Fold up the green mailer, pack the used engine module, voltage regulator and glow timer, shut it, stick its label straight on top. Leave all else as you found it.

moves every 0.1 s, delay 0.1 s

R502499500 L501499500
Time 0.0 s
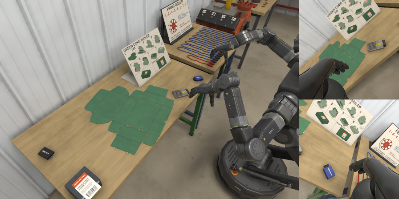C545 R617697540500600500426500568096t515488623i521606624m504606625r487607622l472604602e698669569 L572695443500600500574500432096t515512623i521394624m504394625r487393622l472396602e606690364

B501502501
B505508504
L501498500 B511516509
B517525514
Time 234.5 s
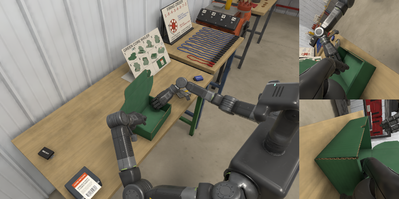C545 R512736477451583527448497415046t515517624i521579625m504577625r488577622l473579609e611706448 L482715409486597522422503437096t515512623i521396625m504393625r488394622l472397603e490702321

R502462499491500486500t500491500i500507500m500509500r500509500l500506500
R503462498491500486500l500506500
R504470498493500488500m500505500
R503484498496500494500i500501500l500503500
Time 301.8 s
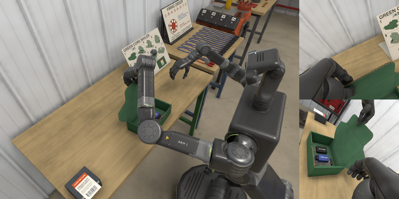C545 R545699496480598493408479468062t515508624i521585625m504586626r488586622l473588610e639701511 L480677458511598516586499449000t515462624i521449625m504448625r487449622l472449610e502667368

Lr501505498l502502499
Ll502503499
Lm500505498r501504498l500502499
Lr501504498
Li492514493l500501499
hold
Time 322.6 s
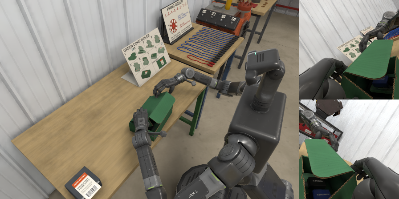C545 R518716469452579463426440468062t516508625i521585626m504585625r487586622l473588609e628723496 L494716426505579561513560421051t515485624i521416625m504421625r487424622l472422609e516709305

R509491499501504486500 L506492493487496494500
R513487500501507479500 L508488489481492490500t501501500i500504500
R515487500501511477500 L508487488480489488500i500503500m500499500
R514488500499514478500t499500500 L509487490482486488500t500499500i500503500m500501500r500501500l500501500
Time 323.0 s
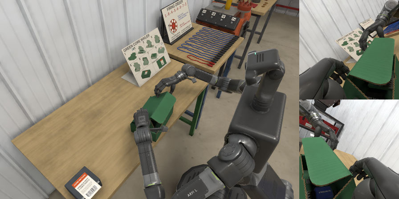C545 R523713469470590468411461475061t516509625i520585626m504585625r487586622l473588609e626715502 L497713421511590543528539412051t515486624i521418625m504421625r487425622l472423609e511702306

R513488498498516480500i501499499 L509487491484484488500t500506500i500497500m500494500r500490500l500490500
R512488497497518481500 L509488492486482488500i500496500
R512488496497519482500 L509488493486481488500i500496500
R508489492497517485500i500497500 L510488497488482490500
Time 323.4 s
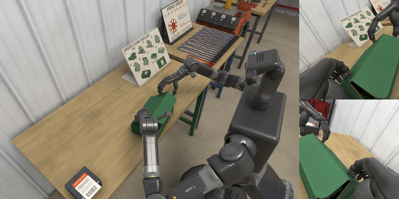C545 R528708469487594470401487500062t515509625i521586625m504586625r487586622l473588609e621708506 L500708417519594527554513417061t515491624i521414626m504415625r487415622l472413609e507697311

R503490487498515487500 L513489505490485492500i500500499
R495493479499509492500 L516493516494491495500i500501500
R487496471500502497500 L517496527498498498500
R486498473500498501500i500499501 L515498526500502500500
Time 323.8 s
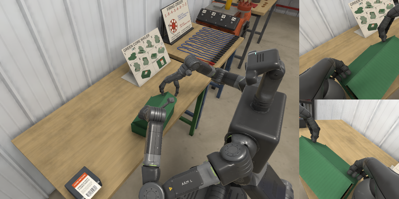C545 R526706461495595469401499514061t515509625i521584625m504586625r487586622l473588609e609705504 L506706423523595521566501425063t515492624i521415625m504415625r487415622l472413609e502695324

R492498485i500500501 L509499514
L503499503501500501500
Ri500501500 Lt500499500
Ri500501500 L501499499
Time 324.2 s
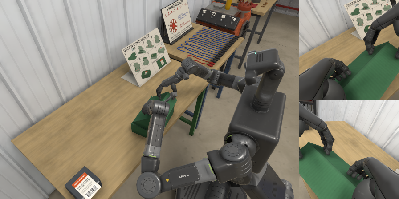C545 R524705457494595469401498513061t515509625i521584626m504585625r487586622l473588609e606705503 L508705427523595521565502424063t515492624i521415626m504415625r487415622l472413609e502696327

Lt500499500
R501500500500500501500i500501500 L501500499501500501500t500499500
R504504500499499508500 L504504497507500503500
R507508499497498515500 L507508495514499506500
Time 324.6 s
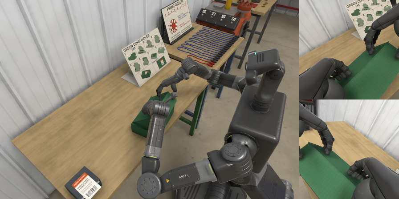C545 R524706457493595469401497512062t515509625i521585626m504585625r487586622l473588609e609707503 L508706427522595523565503424062t515492624i521415626m504415625r487415622l472413609e503697325

R508511500497496519500 L507511495518500508500
R505512500498495520500 L504512496518503509500
R500513501501493519500 L501514499515506511500t499499500e517514469
R496514501503491517500 L498514502513509513500
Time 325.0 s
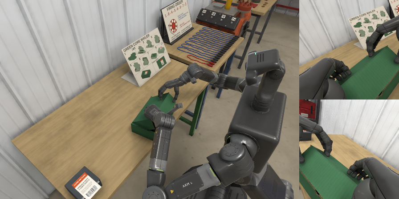C545 R526710457471589465405471507062t515508625i521585626m504585625r487586622l473588609e625716502 L509710426512589544561528426062t516492624i521415626m504415625r487415622l472413609e510704312

R494513501506489515500 L497513504510511514500
R494511500507489513500 L496512505507511513500
R496507500505493508500 L497507504503508509500
L499503502
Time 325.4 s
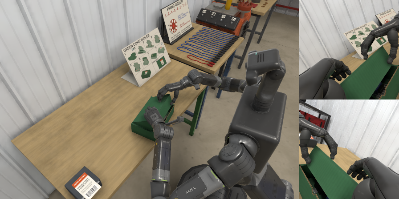C545 R523715457458584466412453490062t515508625i521585626m504585625r487586622l473588609e631718501 L508715428503584554543547423062t515492624i521414625m504415625r487415622l472413609e513706307

hold
hold
R499502497505495498500 L502502502496504502500
R499504495509491496500 L503505504492509504500
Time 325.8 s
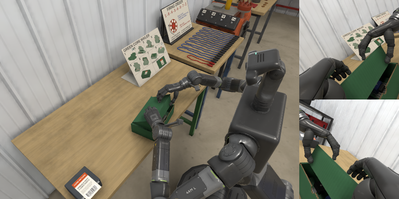C545 R523715457458584467413452489062t515508625i521586626m504585625r487586622l473588609e630718501 L508715428503585553541548422062t515492624i521414625m504415625r487415622l472413609e512705308

R499505495511489494500 L504506505490512506500
R500505495510490494500i500500499r500498500l500499500 L505506504489511506500
R503505498511495494500t500506500i500498500m500499500r500495500l500495500 L504505499488505506500
R508505502511502494500t500508500i500497500m500498500 L504505493489498506500t498497500i500503500
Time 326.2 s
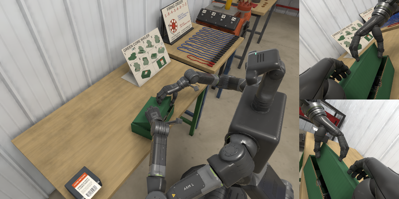C545 R523718455470592477412464469063t516508625i521587625m504585625r487584622l473586610e624714503 L509718429502593538526536410064t516493624i521413625m504415625r487415622l472413609e508700312

R511504506511508495500i500496501l500497500 L502504488490492507500
R512503507510511496500t498505500i500495500m500497500r500497500l500498500 L501503487491489506500
R508501505507508498500i500495500m500497500l500498500 L500501491494492504500t498498500i500505500
Rt496501500r500497500l500497500
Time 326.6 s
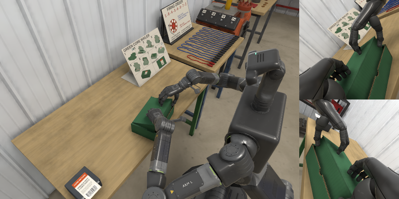C545 R527720458473596493407472476055t517513625i521585625m504582625r487580622l473582610e625712504 L510720424491596526534528410062t515491624i521414625m504415625r487415622l472413609e507700314

hold
Rt498501500i500497500
R500501500500500499500t498500499i500498500 L501501500499500500500
R501505499502500493500 L502505500493500498500t499499500
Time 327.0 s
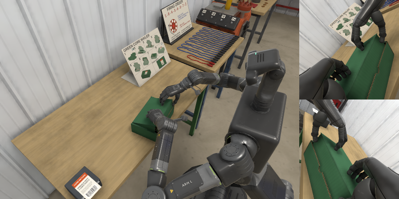C545 R528720458473596493407472476055t517513625i521584625m504581625r487578622l473580610e624712504 L510720424490596526534527410061t515491624i521414625m504415625r487415622l472413609e507700315

R502510498503499487500 L503510500488500495500i501504500
R502513497503499485500m500499500r500498500l500499500 L503513500486501495500t499500500
R502513497503500488500i500498500 L504513499488501496500t500501500
R503512497502500493500l500498500 L504512498493500498500t501501500i500503500
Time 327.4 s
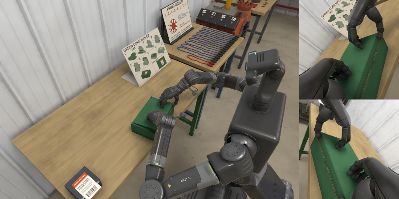C545 R529725458491600497404491475055t515512624i521583625m504581625r487576622l473579610e617711504 L511725423497600509535510407060t514491624i522416625m504415625r487415622l472413609e504699321

R503510498t500497500i500502500m500504500r500509500l500505500 L503511498
R502507499t500496500m500505500l500509500 L502507499499500500500i499501500
Rm500505500 Li499498500
Ri500501500 L501501500i500497500
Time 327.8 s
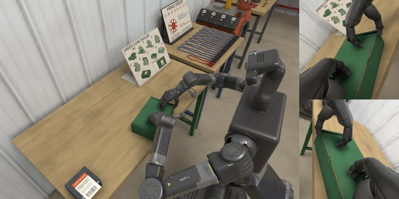C545 R529728458493600498404493475060t515509624i521585625m504584625r487585622l473588610e617711503 L511728423497600507535507407061t515491624i521417625m503414625r487415622l472413609e505700322

Rm500504501 Li500497500m501501501
R500497500 L501498500
R501480501m499504501 L500481500m501502501
R503462504t500504500i500497500m500498500r500497500l500499500 L499463500500501499500t500497500i500503500m501503500r500503500l500502500
R512461517t500506501i500492500m500489500r500492500l500493500 L496461501501504500500t500492500i500509500m500508500r500508500l500508500
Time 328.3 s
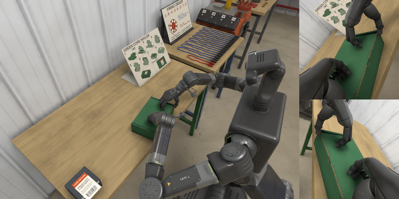C545 R529723458493600498404493475062t515509624i521585625m504587626r487585622l473588610e615708505 L511723423497600506535507407061t515491624i521415625m504415626r487415622l472413609e503697323

R522473530i500490500m500488500r500490500l500490500 L493472501501507500500t500488500i500512500m500512500r500512500l500511500
R527486539t500504500i500495500m500495500r500495500 L491485501500509500500t500489500i500512500m499512500r500512500l500510500e497488497
R528492542500500501500t500503500i500496500m500497500r500497500l500498499 L490492501500510500500t500490500i500511500m500511500r500511500l500510500
R529496544t500503500i500498500m500498500l500499500 L489495502501510500500t500492500i500505500m500506500r500506500l500504500
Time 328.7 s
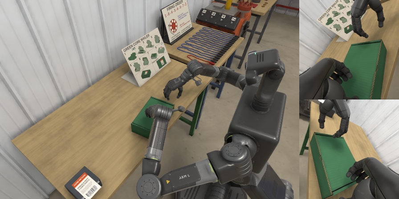C545 R538713471493600498404492475046t515515625i521576625m504577626r487576622l473578610e629701510 L508713424498600507525507404036t515479625i521428625m504428626r487428622l472425610e502691323

R529497543t500500499i500499500m500499500 L489497501501510500500t500497500i500504500m500504500r500503500l500504500
R529496544500501500500t500507499i500496499m500497499 L489496501501510500500i500501500
R527496540t500502500i500500499m500499500 L490496501501509500500t500495498i500504499m500503499l500502500
R517497525t500504500i500498500m500498500 L494497500501506500500t500498500i500501500m500500499
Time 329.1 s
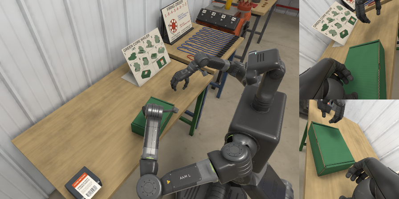C545 R550712491492600498403491475038t515520624i521572625m504574625r487575622l473577610e648694512 L503712425500600508510508401024t515473624i521434625m504434625r487433622l472430610e501691322

R507498509500500500500t500499500i500502500m500501500
Ri500501501 Li500499501
Li500499500
L500499499m500500501
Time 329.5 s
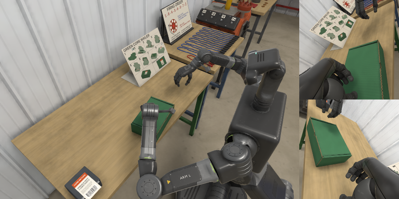C545 R552712494492600498403491475040t515519624i521574625m504574625r487575622l473577610e651692512 L502712425500600509507509401024t515473624i521434626m504433625r487433622l472431610e501691322

hold
R500499498
R500499497 L500499498
hold
hold
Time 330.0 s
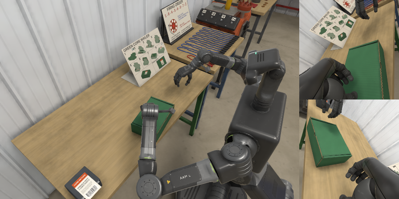C545 R552712493492600498403491475040t515519624i521574626m504574625r487575622l473577610e651693512 L502712424500600509508509401024t515473625i521434625m504433626r487433622l472431610e501691322

L501499499
hold
Le501505503
Le504518508
Le507528512
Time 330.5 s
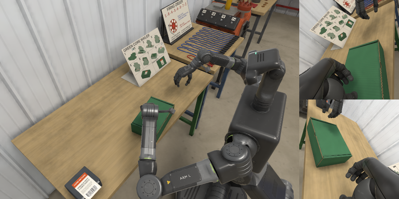C545 R552712493492600498403491475040t515519624i521574626m504574625r487575622l473577610e651693512 L502712424500600509507509401024t515473625i521434625m504433626r487433622l472431610e502694323

Le508529515
Le510529517
L501499499500500501500e512529519
Le513529521
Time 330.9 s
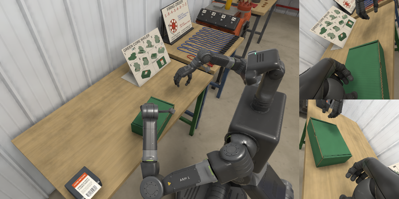C545 R552712493492600498403491475040t515519624i521574626m504574625r487575622l473577610e650693512 L502712424500600509507509401024t515473625i521434625m504433626r487433622l472431610e506706330

Le511523519
R501499499
hold
hold
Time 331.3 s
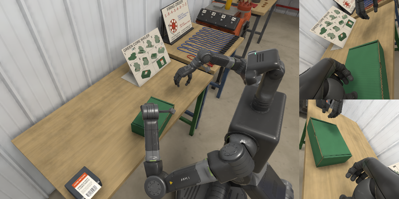C545 R552712494492600498403491475040t515519624i521574626m504574625r487575622l473577610e651693512 L502712424499600509507509401024t515473625i521434625m504433626r487433622l472431610e509712334

hold
L490500480502497501500
L479500461504493502500
L474500450506491502500
L475500449506491502500
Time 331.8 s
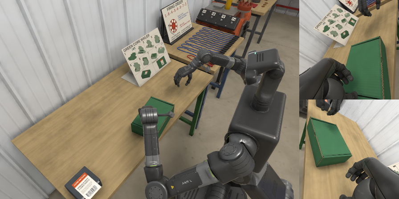C545 R552712494492600498403491475040t515519624i521574626m504574625r487575622l473577610e651693512 L497712415497599512513513402024t515473625i521434625m504433626r487433622l472431610e512713320

L475501451506491503500e521501449
L475501452506491503500
L476501453505492502500
L475501452505492502500
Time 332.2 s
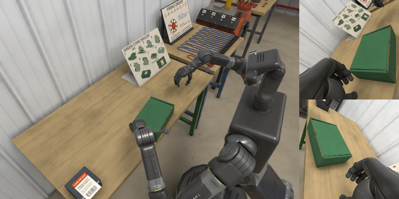C545 R552712493492600498403491475040t515519624i521574626m504574625r487575622l473577610e651693512 L486712395491597521525522406024t515473625i521434625m504433626r487433622l472431610e522712299

L475501452505491503500e527495461
L474501452505491503500e529498467
L475501452505491502500e528501474
L475501452506491502500e527504481
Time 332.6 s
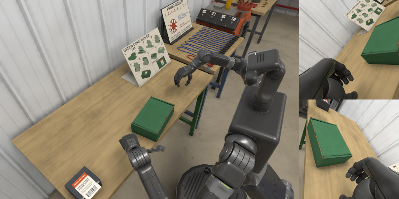C545 R552712493492600498403491475040t515519624i521574626m504574625r487575622l473577610e651692512 L476713375484595527535531412024t515473625i521434625m504433626r487433622l472431610e533711286

L475502453505491502500e524509487
L474501453505492503500
L475501454505492503500
L475501453505491503500
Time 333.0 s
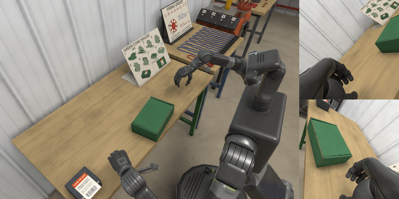C545 R552712493492600498403491475040t515519624i521574626m504574625r487575622l473577610e651693512 L465713356477592532544539419024t515473625i521434625m504433626r487433622l472431610e542715282

L475501453505491502500
L475501453505491502500
L475501454505491502500
L475501453506491503500
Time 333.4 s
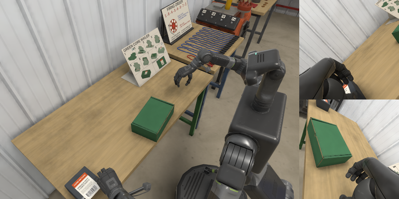C545 R552712493492600498403491475040t515519624i521574626m504574625r487575622l473577610e651693512 L454714333469588536554548430024t515473625i521434625m504433626r487433622l472431610e546718282

L475501454506491503500
L477501457505492502500
L485500473503495501500
hold
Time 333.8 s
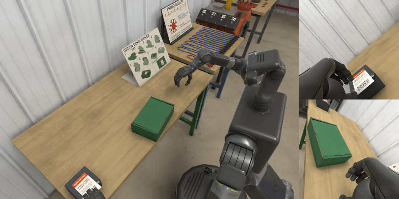C545 R552712493492600498403491475040t515519624i521574626m504574625r487575622l473577610e651693512 L445714317463584540559555440024t515473625i521434625m504433626r487433622l472431610e545718283

L500499501499499501500
hold
hold
hold
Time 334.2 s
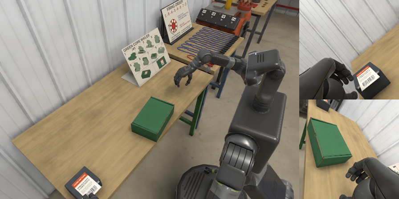C545 R552712493492600498403491475040t515519624i521574626m504574625r487575622l473577610e651693512 L444714317461584539559555440024t515473625i521434625m504433626r487433622l472431610e545718283

hold
L500500501
L500500502
hold
hold
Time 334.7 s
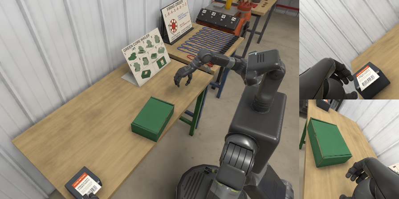C545 R552712493492600498403491475040t515519624i521574626m504574625r487575622l473577610e651693512 L444715317462584539559555440024t515473625i521434625m504433626r487433622l472431610e545719283

hold
L503518512508500507500t500499500i500501500m500501500r500501500l500502500
L506537523515499514500
L502542529516499515500
L494531529512499512500
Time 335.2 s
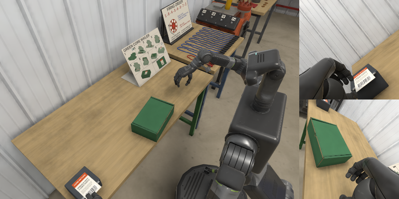C545 R552712493492600498403491475040t515519624i521574626m504574625r487575622l473577610e651693512 L445725324450570550550571450022t515472625i521434625m504434626r487434622l472432610e551733296

L484517527507500507500
L479506521t500497500i500502500m500503500r500504500l500504500
L484499512t500495500i500504500m500506500r500506500l500506500
L494499504t500495500i500504500r500506500l500506500
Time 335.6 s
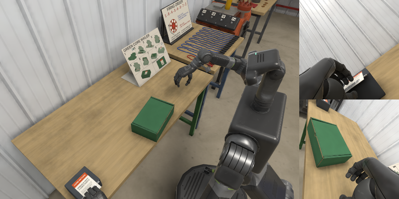C545 R552712493492600498403491475040t515519624i521574626m504574625r487575622l473577610e651693512 L438730333446564554545577455019t515470625i521436625m504436626r487436622l472435610e546736304

Lt500495500i500504500m500506500r500506500l500506500
Lt500495500i500504500m500506500r500506500l500506500
Lt500495500i500505500m500506500r500506499l500506500
Lt500495500i500505500m500506500r500506499l500506499
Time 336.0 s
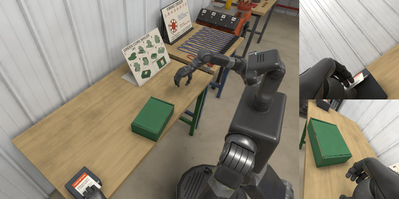C545 R552712493492600498403491475040t515519624i521574626m504574625r487575622l473577610e651693512 L438730333446564554545577455007t515464625i521441625m504444626r487444622l472443610e546736304

Lt500495500i500505500m500501499
Li500505500
Li500501499m500504498r500504500l500502500
Lt501491497i500503498m500505499r500501500l500502500
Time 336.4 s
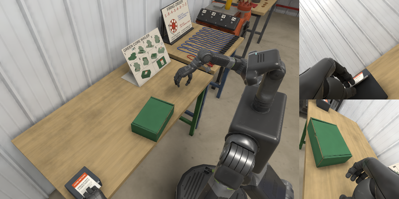C545 R552712493492600498403491475040t515519624i521574626m504574625r487575622l473577610e651693512 L438729333445564554545577455003t515463626i521445626m504445626r487448622l472448609e546736304

Lr501501499
Lr501502499
Lt501495498
Lr500502499
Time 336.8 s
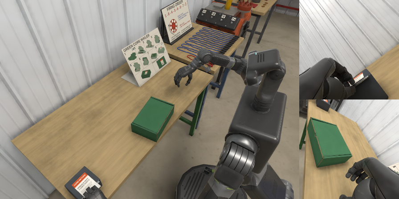C545 R552712493492600498403491475040t515519624i521574626m504574625r487575622l473577610e651693512 L438729333445564554545577455000t515460624i521445625m504445626r488448622l472449609e546736304

hold
hold
L501495500
L502487499
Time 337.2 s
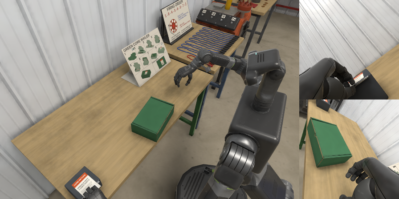C545 R552712493492600498403491475040t515519624i521574626m504574625r487575622l473577610e651693512 L438729333445564554545577455000t515460624i521445625m504446626r487448621l472449609e546736304

L504477497
L507469495r500499500
L514462490502500502500t500496499i499503499
L520458485505500505500
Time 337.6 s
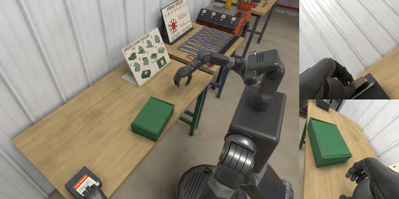C545 R552712493492600498403491475040t515519624i521574626m504574625r487575622l473577610e651693512 L440720332445564554545577455000t515459624i521445625m504447626r487449621l472449609e547733300

L525456481507500507500
L525457481507500507500
L516473488
L506489496502500502500
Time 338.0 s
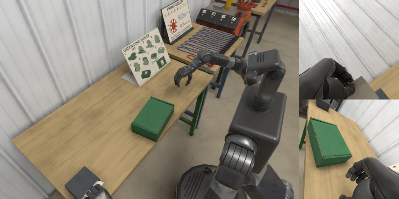C545 R552712493492600498403491475040t515519624i521574626m504574625r487575622l473577610e651693512 L449702325440554559538584462000t515458624i521446625m504447626r487448621l472449609e551734297

hold
hold
L500499500
hold
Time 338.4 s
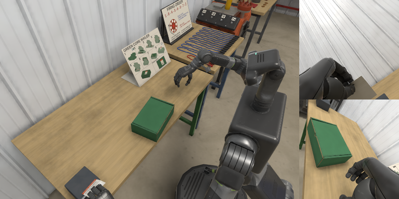C545 R552712493492600498403491475040t515519624i521574626m504574625r487575622l473577610e651693512 L450701324439553559537585463000t515459624i521446625m504447626r487448621l472449609e551734298

B499497503
B496489510
B492477521
B488464532
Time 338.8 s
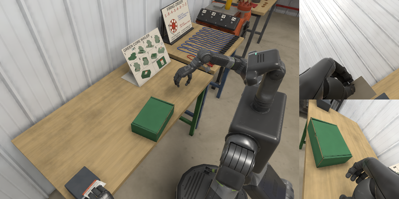C545 R551712493492600498404492474040t515519624i521574626m504574625r487575622l473577610e651693516 L452702322439553559539585464000t515458624i521446625m504447626r487448621l472449609e557734299

B485453541
B483446548
L501499501 B481440553
B480437557
